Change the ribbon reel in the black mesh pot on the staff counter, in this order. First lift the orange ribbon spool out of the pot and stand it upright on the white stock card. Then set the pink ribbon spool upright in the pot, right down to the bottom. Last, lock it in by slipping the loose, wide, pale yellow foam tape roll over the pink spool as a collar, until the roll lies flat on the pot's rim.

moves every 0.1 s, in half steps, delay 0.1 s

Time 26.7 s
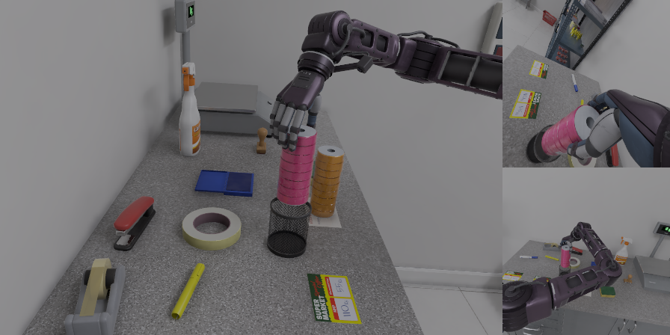C526 R525564413500600500443500418057t513506605i518575605m503575605r490570603l476570591e593536463

R502508499501500502500
R502518499
R502528499501500502500
R501536497
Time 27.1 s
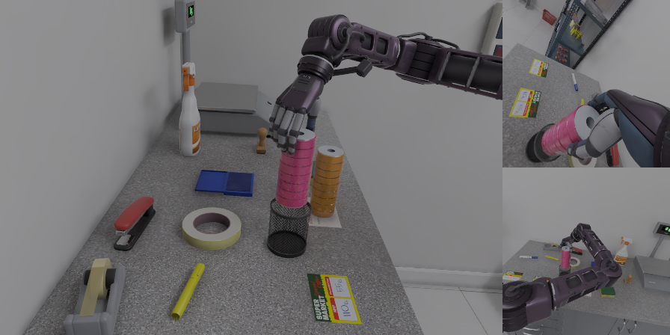C526 R525566413499600500443500418057t513506605i518575605m503575605r490570603l476570591e593536464

R501550497t499519498r500498499
R501564497
R502574499
R504576498
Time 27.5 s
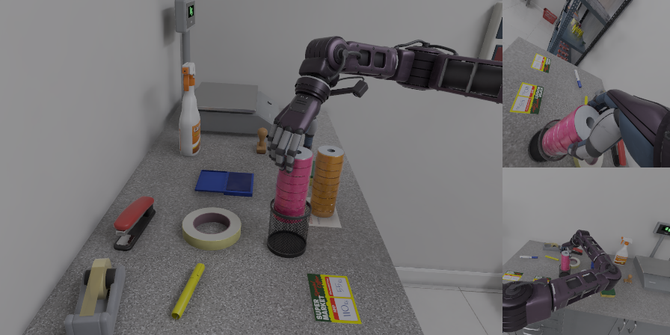C526 R524577413499600500443500418056t513505605i518575605m503575605r490569602l476570591e594540464

R504572498
R503562496
R501544497
R501528497501500502500
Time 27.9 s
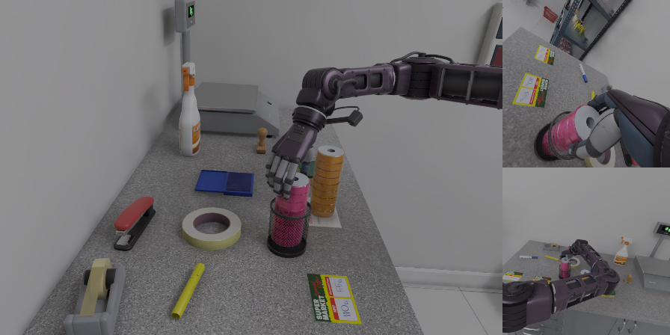C526 R525590413499600500443500418056t512505605i518575605m503575605r490569602l476570591e595545464

R501512497
hold
Rt502520498
hold
hold
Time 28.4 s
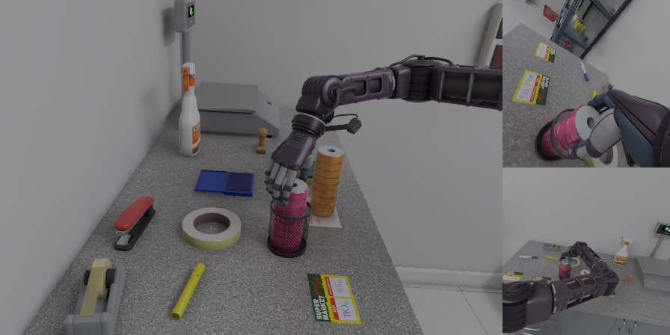C526 R524592413498600500443499418056t512505604i518575605m503575605r489569602l476570591e595547464

R504502498t501510500i500495500m500496500r500499500
Rt499500500i500499500m500499500r500501500
Rt500498500i500502500m500502500r500502500l500502500
Rt500496500i500504500m500504500r500505500l500505500
Rt500490500i500510500m500511500r500513500l500511498
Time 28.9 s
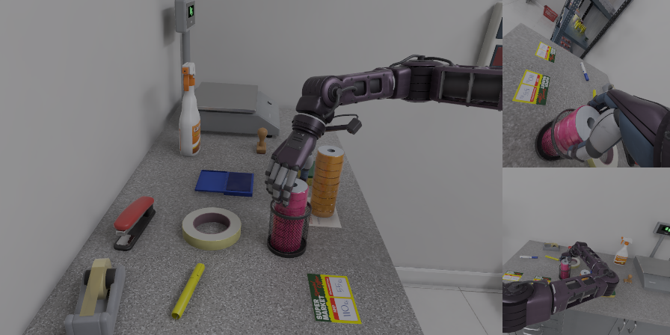C526 R525593413498600500443499418060t512503604i518576605m503576605r489571602l476571591e595547464

R501500497t500489499i500508500m501511499l501512496
Rt501493500i500506500m501506500r500510500l501508497
Rt501498500i500501500r500505500l500505498
hold
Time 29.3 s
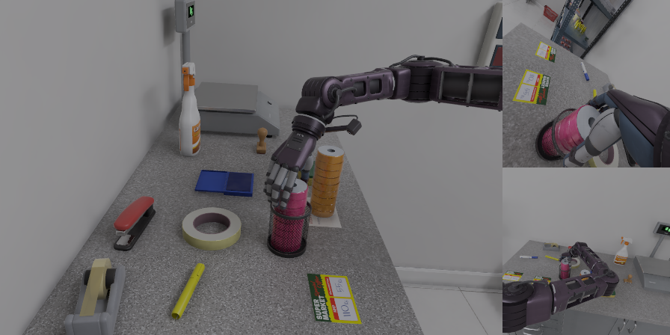C526 R525593413499600500443500418080t512492604i518586605m503587605r489584602l477582589e595547464

hold
R501474497t500499500i500501500m500501500r500502500
R502450499l500502499
R495432503498502501500
R487438509498504501500
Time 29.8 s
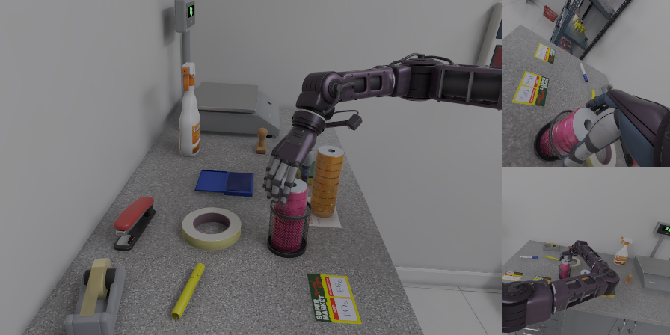C526 R524589413499600500443500418080t513492604i518586605m504587606r489587602l477584588e595545464

R470462520496506502500
R454488529496508502500
R437516540495512503500
R427534547496514504500
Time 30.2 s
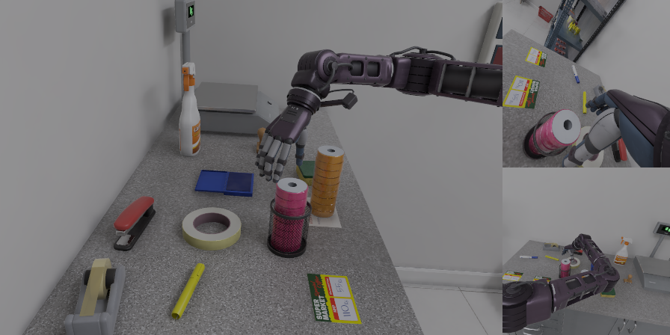C526 R519581417498600498440497420080t513492604i518586605m504587605r489587602l477586587e593543463

R422548550496516504500
R422556550496516504500
R430568544496516504500
R443580538496514504500
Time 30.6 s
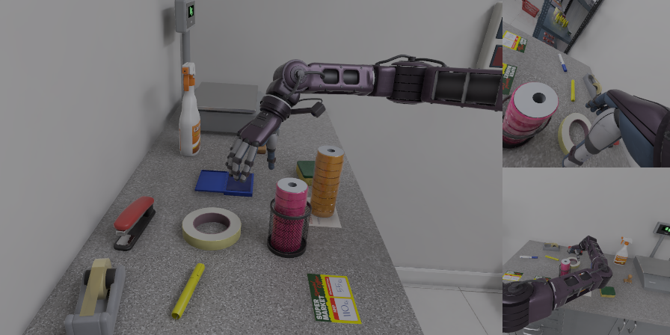C526 R505589426496600495433493426080t513492604i518586605m504587605r489587602l477586587e586547457

R460588527
R475584517499506503500
R486574507
R495556503
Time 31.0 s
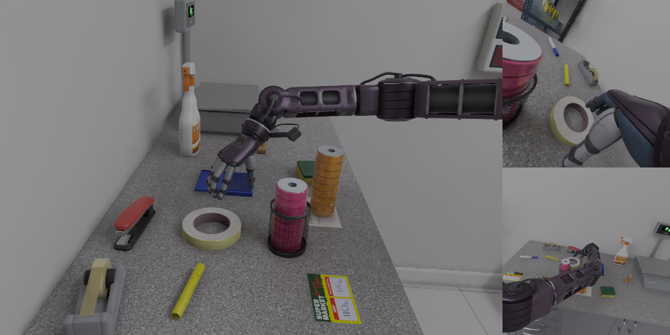C526 R496605432494600492428490431080t513492604i518586605m504587605r489587602l477586587e579555448

R500532500
hold
hold
hold
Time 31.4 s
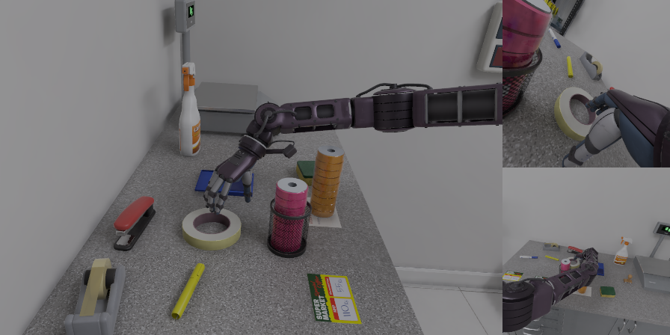C526 R495612433493599493428490432080t513492604i518586605m504587605r489587602l477586587e577558444

hold
hold
R503496496
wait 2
R502498499
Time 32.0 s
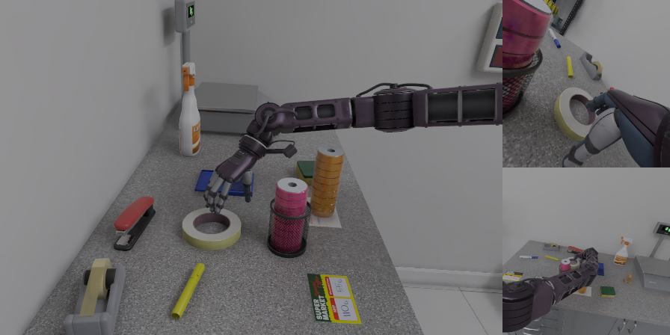C526 R495612433493600493428490432080t513492604i518586605m504587605r489587602l477586587e577558445

hold
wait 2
Ri499501500m500494500r500499500
Rt500499500i497502499m500475495r500483500l500493503
Rt500498500i496502499m501456477r501457487l503470504
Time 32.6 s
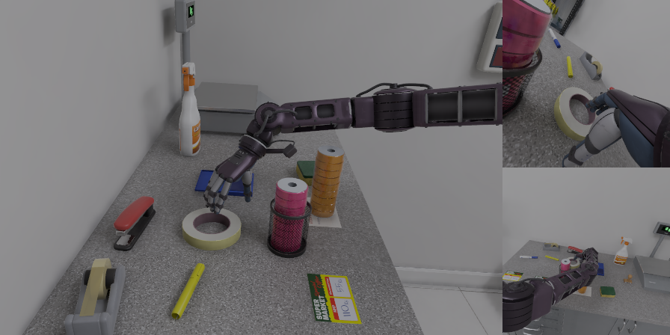C526 R495612433493600493428490432080t513492604i517586605m504583605r489586602l477586587e577558445

Rt500498499i496502499m501459463r502451466l506450487
Rm500475466r502466455l505456466
Ri498502499m500491481l504477463
Rm501498494l500497476
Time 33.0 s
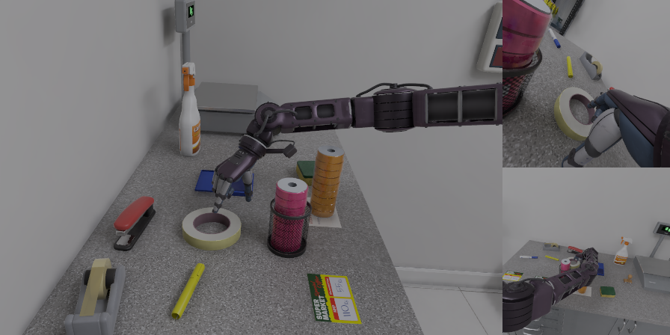C526 R495612433493600493428490432060t513490603i513588604m504537569r491534564l483533567e577558445

Rm500500495r500500496l500500492
Rr500500498
Rm500500497l500500498
Rl501500498
